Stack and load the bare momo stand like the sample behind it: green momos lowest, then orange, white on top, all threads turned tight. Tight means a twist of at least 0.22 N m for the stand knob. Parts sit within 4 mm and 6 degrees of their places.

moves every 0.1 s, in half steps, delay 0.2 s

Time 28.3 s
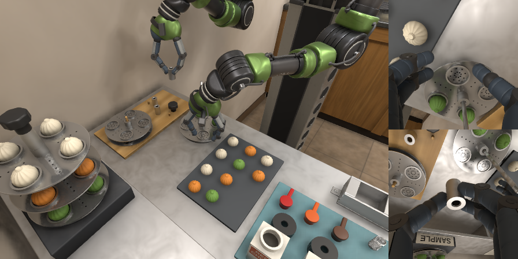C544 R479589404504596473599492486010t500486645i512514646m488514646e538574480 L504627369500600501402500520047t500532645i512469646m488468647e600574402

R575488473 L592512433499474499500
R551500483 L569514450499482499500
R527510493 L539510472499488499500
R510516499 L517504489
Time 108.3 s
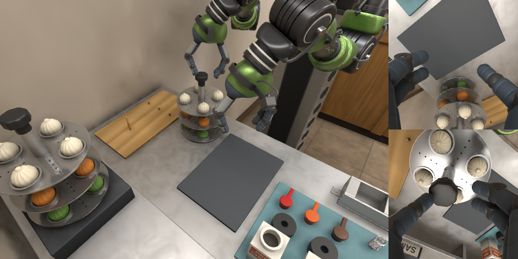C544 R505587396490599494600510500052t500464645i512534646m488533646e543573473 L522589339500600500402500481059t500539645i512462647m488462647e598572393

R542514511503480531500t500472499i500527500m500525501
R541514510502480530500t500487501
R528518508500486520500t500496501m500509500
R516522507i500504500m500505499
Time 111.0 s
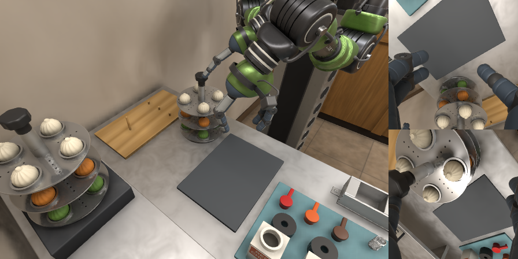C544 R519593394465593494592536517126t500426646i512574647m488574647e550575482 L522589339500600500402500481059t500539645i512462647m488462647e598572393

R497508562t500505502
R526506554t500506503
R547506535
R554506503
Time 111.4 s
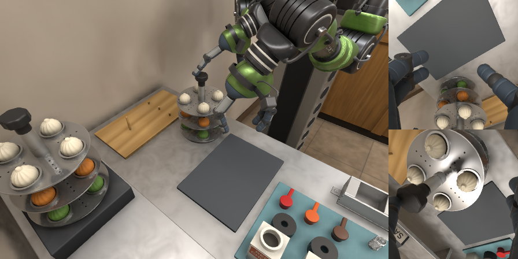C544 R514593400465593493592536518126t500424645i512574647m488574647e549576488 L522589339500600500402500481059t500539645i512462647m488462647e598572393

R548504474
R527504453t500509504
R503504446t500509504
R474506455t500509503
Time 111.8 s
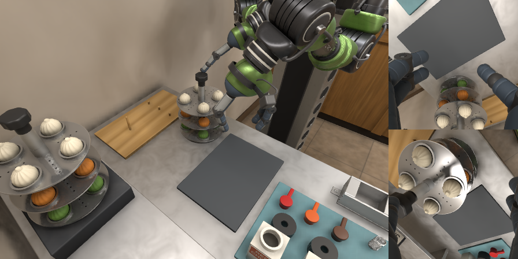C544 R521594402465593493592536516126t500423645i512574647m488574647e550576490 L522589340500600500402500481059t500539645i512462647m488462647e598572393

R455506475
R448508504
R452508531
R472508551t500504502
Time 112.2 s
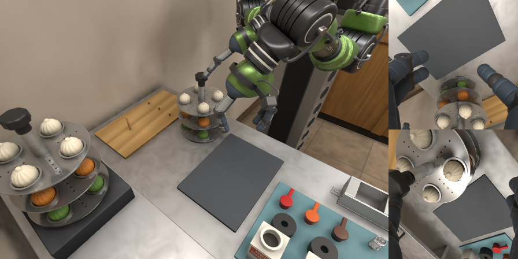C544 R519593394464593493592536517126t500427646i512574647m488574647e550575482 L522589339500600500402500481059t500539645i512462647m488462647e598572393

R497508562
R527508552t500506502
R545506534
R554506503
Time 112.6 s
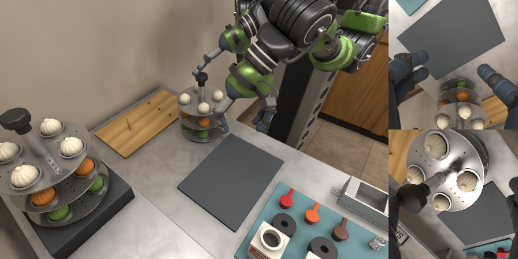C544 R514594400465593493592536518126t500424645i512574647m488574647e549576488 L522589339500600500402500481059t500539645i512462647m488462647e598572393

R548504474t500509504
R528504455
R503504446t500509504
R474506455
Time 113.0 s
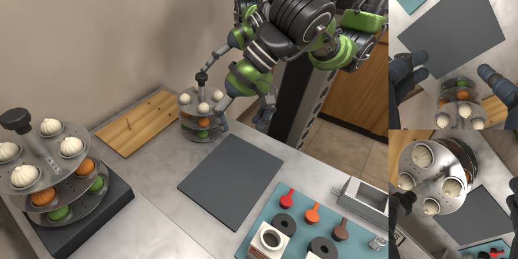C544 R521594402465593493592536516126t500424645i512574647m488574647e550576490 L522589340500600500402500481059t500539645i512462647m488462647e598572393

R453508473
R448508504t500506502
R452508531t500505502
R472508554t500504502
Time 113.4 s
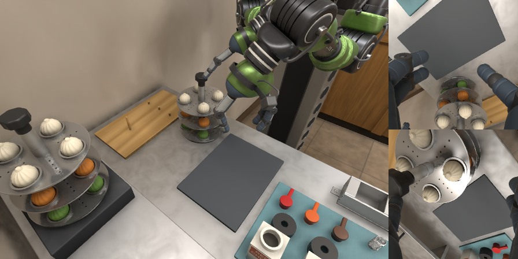C544 R520593394464593493592536517126t500427647i512574647m488574647e550575482 L522589339500600500402500481059t500539645i512462647m488462647e598572393

R497508562t500505502
R526506554
R547504532
R554504503
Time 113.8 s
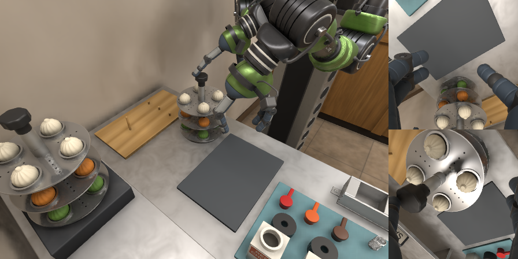C544 R514594400465593493592536518126t500423645i512574647m488574647e549576489 L522589339500600500402500481059t500539645i512462647m488462647e598572393

R548504474t500509503
R525504455t500509503
R501506448t500509503
R474506458
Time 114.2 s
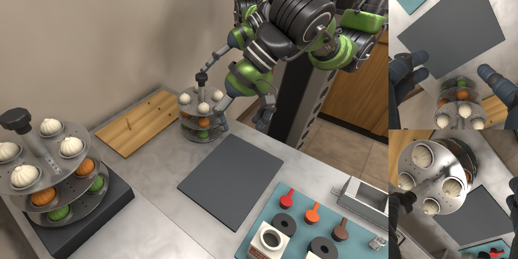C544 R521594402465593493592536516126t500424645i512574647m488574647e550576490 L522589340500600500402500481059t500539645i512462647m488462647e598572393

R456506476
R451506504t500505502
R456508530
R475508548t500503502
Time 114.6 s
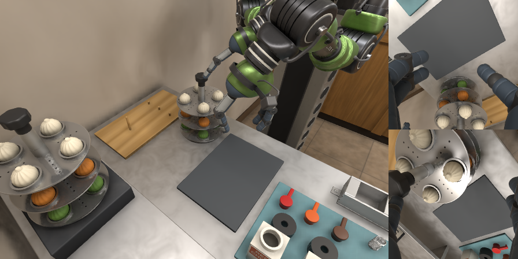C544 R519594394464593493592536517126t500428646i512574647m488574647e550575483 L522589339500600500402500481059t500539645i512462647m488462647e598572393

R497508557t500504502
R523506548t500505502
R541506532
R548504505
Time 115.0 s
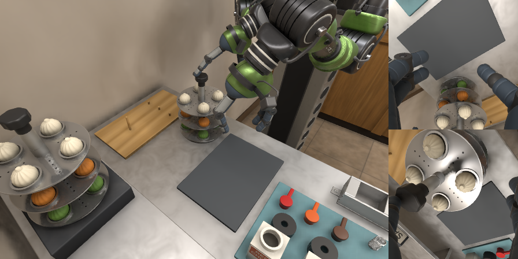C544 R514594399465593493592536518126t500424645i512574647m488574647e549576488 L522589339500600500402500481059t500539645i512462647m488462647e598572393

R544504479
R525504460t500508503
R503504452
R477504460t500508503
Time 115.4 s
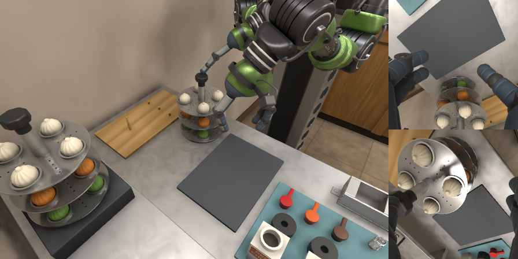C544 R521594402465593493592536517126t500423645i512574647m488574647e550576490 L522589340500600500402500481059t500539645i512462647m488462647e598572393

R459504476
R453506502t500507503
R458506526
R476508544t500505502
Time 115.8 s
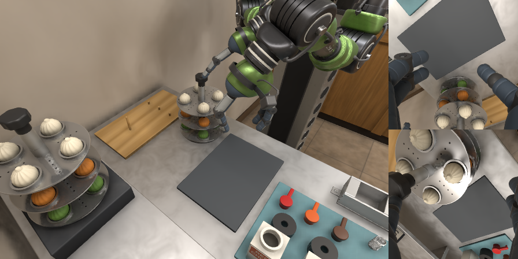C544 R519594395465593494592536516126t500426646i512574647m488574647e550575483 L522589340500600500402500481059t500539645i512462647m488462647e598572393

R497508554t500504502
R523506548
R541506532
R548504505
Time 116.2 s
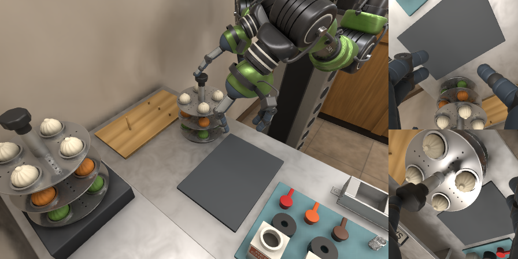C544 R515594399465593493592536517126t500425646i512574647m488574647e549576488 L522589339500600500402500481059t500539645i512462647m488462647e598572393

R542504480
R525504460t500508503
R503504452
R479504459t500508503
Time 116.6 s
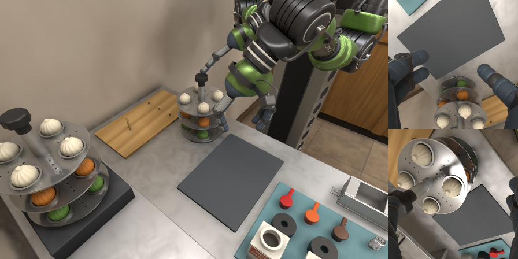C544 R521594402465593493592536517126t500423645i512574647m488574647e550576490 L522589340500600500402500481059t500539645i512462647m488462647e598572393

R462504476
R458504503t500507502
R462506524
R475506528t500505502
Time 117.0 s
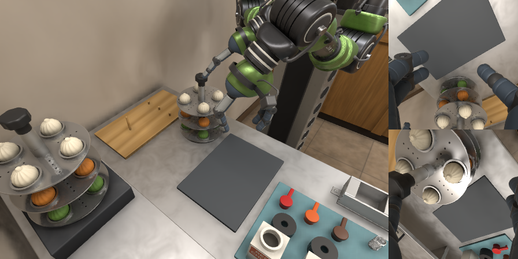C544 R519594395465593494592536516126t500426646i512574647m488574647e550575483 L522589340500600500402500481059t500539645i512462647m488462647e598572393

Rt500504502
Rt500503502
hold
Rt500503501
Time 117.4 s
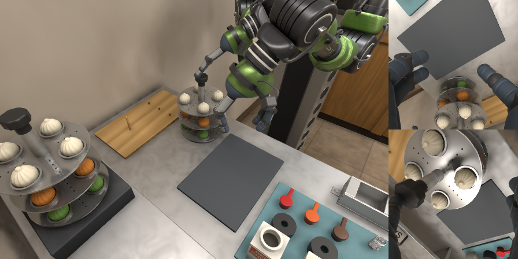C544 R515594397465593493592536517126t500427646i512574647m488574647e549576486 L522589339500600500402500481059t500539645i512462647m488462647e598572393

hold
R499506516t500503501
R502506533
R513506541t500503501
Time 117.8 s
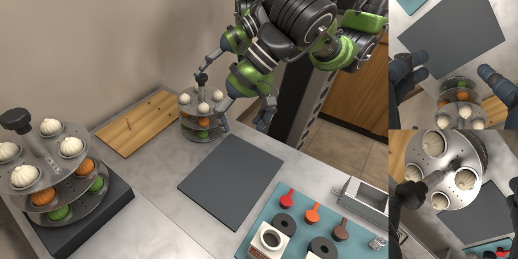C544 R515594398465593493592536517126t500426646i512574647m488574647e549576486 L522589340500600500402500481059t500539645i512462647m488462647e598572393

R531506537
R544504518
R548502491
R535502467
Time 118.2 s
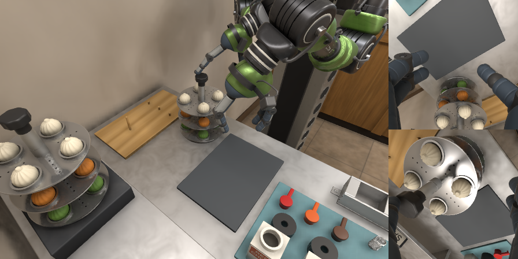C544 R516594402465594493592535517126t500423645i512574647m488574647e549576491 L522589340500600500402500481059t500539645i512462647m488462647e598572393

R515502453t500506503
R489504455t500506503
R467504468
R455504489t500506502
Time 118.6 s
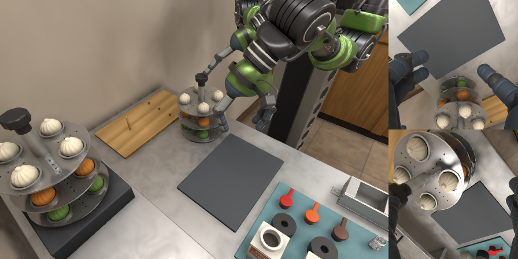C544 R522594399465594494592535517126t500424645i512574647m488574647e550576486 L522589340500600500402500481059t500539645i512462647m488462647e598572393

R453504516
R465506538
R485506552
R510506552t500504501
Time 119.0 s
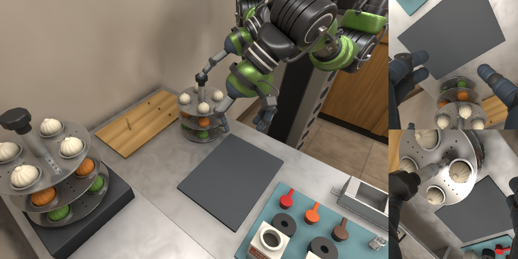C544 R516594395465593493592536517126t500426646i512574647m488574647e549575484 L522589339500600500402500481059t500539645i512462647m488462647e598572393

R533504541t500504502
R547504518
R548504491
R535502467
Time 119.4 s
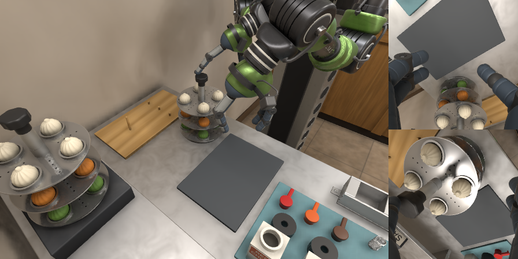C544 R516594402465594493592535517126t500424645i512574647m488574647e549576491 L522589340500600500402500481059t500539645i512462647m488462647e598572393

R515502453t500507503
R491502455
R467504468
R456504490t500506502
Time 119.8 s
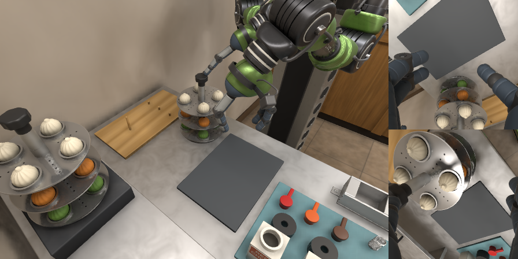C544 R522594399465594494592535517126t500424645i512574647m488574647e550576487 L522589340500600500402500481059t500539645i512462647m488462647e598572393

R458504517
R469506528
R480506526t500503501
hold
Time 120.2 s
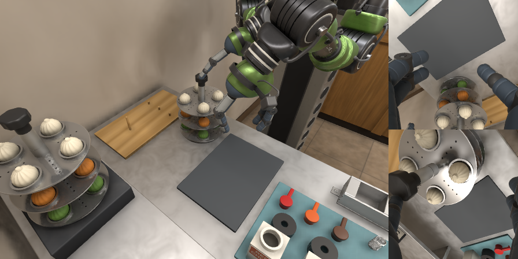C544 R517594395465593493592536517126t500427646i512574647m488574647e549575484 L522589339500600500402500481059t500539645i512462647m488462647e598572393

Rt500503501
hold
hold
R490490504500492492500t500509500i500492500m500492500
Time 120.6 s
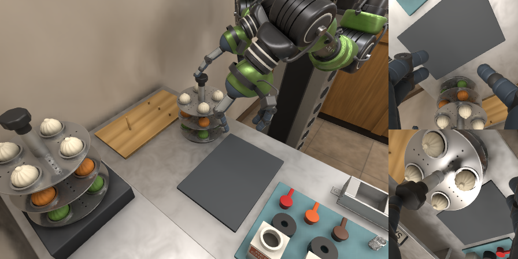C544 R515594398465593493592536517126t500426646i512574647m488574647e549576486 L522589340500600500402500481059t500539645i512462647m488462647e598572393

R483478503500482486500t500512500i500488500m500488500
R475472503500474480500t500511500i500489500m500489500
R472474500501468479500t500511499i500490499m500490499
R470478499501464479500t500511500i500489500m500489500
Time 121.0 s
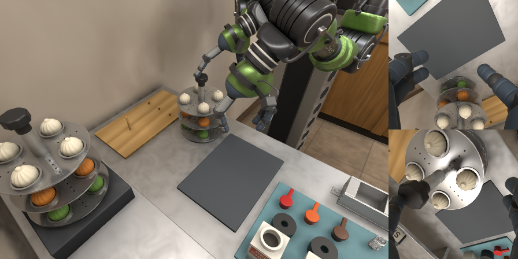C544 R513593398468594492592533521118t500432646i512567647m488567647e549576487 L522589340500600500402500481059t500539645i512462647m488462647e598572393

R472484497501462479500t500511500i500489500m500489500
R470490496503464480500t500512500i500488500m500488500
R470494496504464479500t500512500i500489500m500489500
R470496496506464480500t500511500i500489500m500489500
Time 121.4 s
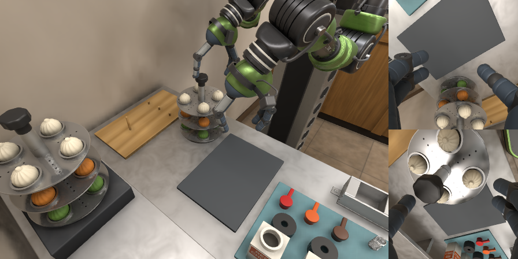C544 R509589397483598488589520540091t500445646i512554647m488554647e547576488 L522589340500600500402500481059t500539645i512462647m488462647e598572393

R470498496506462480500t500512500i500488500m500488500
R470498496507462482500t500510500i500489500m500488500
R473498496507464482500t500506499i500496499m500496499
R482498499504476487500t500503500i500498500m500498500
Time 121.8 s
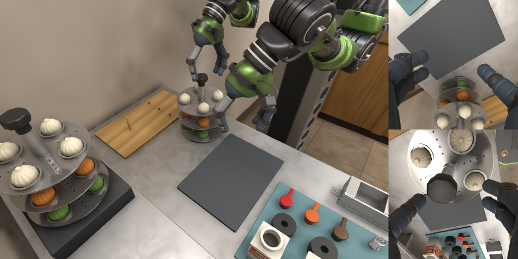C544 R504589396498599489580508559065t500459646i512541647m488541647e545575484 L522589340500600500402500481059t500539645i512462647m488462647e598572393

Rt500505499i500496499m500496499
Rt500512498i500490499m500490499
R501498501t500502500i500498500m500498500
Rt500497501
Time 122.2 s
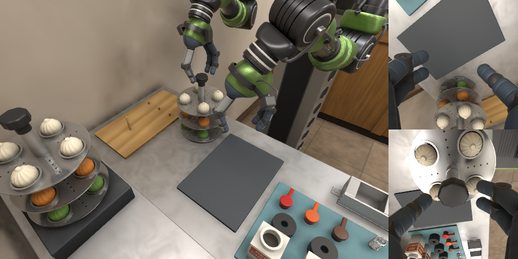C544 R500589396508599493570500571053t500466645i512536646m488535646e541575481 L522589340500600500402500481059t500539645i512462647m488462647e598572393

Ri500503501m500503501
R501502501500498500500t500504501i500496501m500496501
R500506503t500505500i500495500m500495500
R500510503500496500500i500495500m500495500
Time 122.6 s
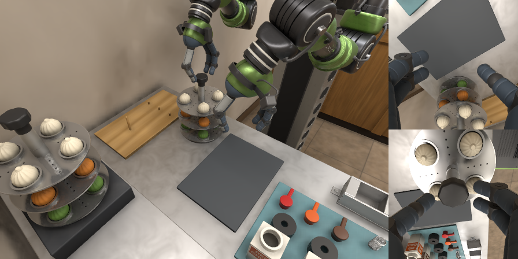C544 R500588396508599493570500571048t500467645i512533646m488532646e541575481 L522589340500600500402500481059t500539645i512462647m488462647e598572393

R500510503t500506500i500494500m500494500
R501508501i500495500m500495500
Rt500505500i500495500m500495500
Rt500501500i500495500m500495500
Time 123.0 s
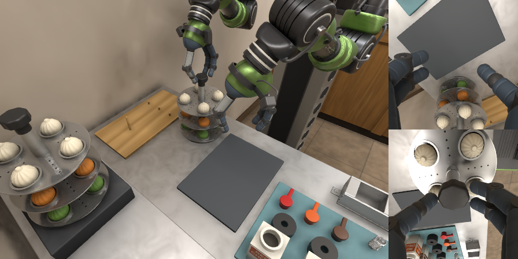C544 R500590396508599493569500573038t500473646i512527647m488527647e542575481 L522589340500600500402500481059t500539645i512462647m488462647e598572393

R503502503i500499500m500495500
R503502503500508500500t500505499i500497499m500497499
R501504501500524500500t500514495i500491497m500492497
R501504501500538500500t500522492i500485495m500487495
